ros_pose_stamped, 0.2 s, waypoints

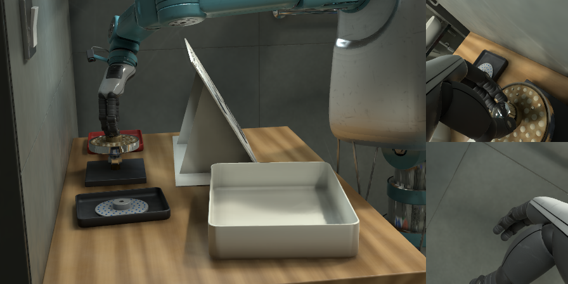R 402 -229 50, 54 1 -84, 78 -38 50, 70, tips 15 4 125, 21 89 125, 4 90 125. L 414 542 110, 0 0 -100, 69 -72 0, 21, tips 16 -29 124, 22 -65 125, 4 -65 125. Base. Camera -837 1308 465, 74 -62 -26, -65 -76 -2
right_pose: {position: {x: 0.4017, y: -0.2291, z: 0.0495}, orientation: {x: 0.796, y: 0.535, z: 0.239, w: 0.152}}
right_gripper: {position: 0.0699}
right_thumb: {thumb_x: 0.0152, thumb_y: 0.0044, thumb_z: 0.1246}
right_index: {index_x: 0.0211, index_y: 0.0889, index_z: 0.1250}
right_middle: {middle_x: 0.0041, middle_y: 0.0895, middle_z: 0.1253}
left_pose: {position: {x: 0.4145, y: 0.5421, z: 0.1103}, orientation: {x: -0.928, y: -0.373, z: 0.000, w: 0.001}}
left_gripper: {position: 0.0209}
left_thumb: {thumb_x: 0.0164, thumb_y: -0.0287, thumb_z: 0.1240}
left_index: {index_x: 0.0220, index_y: -0.0646, index_z: 0.1254}
left_middle: {middle_x: 0.0042, middle_y: -0.0647, middle_z: 0.1250}
base: {forward: 0.0000, left: 0.0000, turn_left: 0.000}

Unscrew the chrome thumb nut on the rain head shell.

right_pose: {position: {x: 0.4014, y: -0.2293, z: 0.0496}, orientation: {x: 0.796, y: 0.535, z: 0.239, w: 0.152}}
right_gripper: {position: 0.0697}
right_thumb: {thumb_x: 0.0153, thumb_y: 0.0043, thumb_z: 0.1239}
right_index: {index_x: 0.0211, index_y: 0.0890, index_z: 0.1250}
right_middle: {middle_x: 0.0041, middle_y: 0.0897, middle_z: 0.1253}
left_pose: {position: {x: 0.4138, y: 0.5416, z: 0.1102}, orientation: {x: -0.953, y: -0.304, z: 0.000, w: 0.001}}
left_gripper: {position: 0.0218}
left_thumb: {thumb_x: 0.0164, thumb_y: -0.0277, thumb_z: 0.1240}
left_index: {index_x: 0.0220, index_y: -0.0653, index_z: 0.1252}
left_middle: {middle_x: 0.0040, middle_y: -0.0654, middle_z: 0.1251}
